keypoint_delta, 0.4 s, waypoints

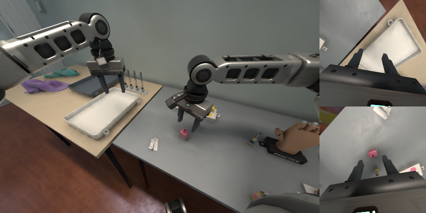R 105 316 268, 0 100 0, -67 0 74, 55. L -185 234 380, 0 100 0, -99 0 -10, 56. Base. Head -16 41. Camera 407, 0 65 76, 100 0 0

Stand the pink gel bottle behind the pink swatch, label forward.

R498555499502500502496500495 L500500500 B500500500 E500500
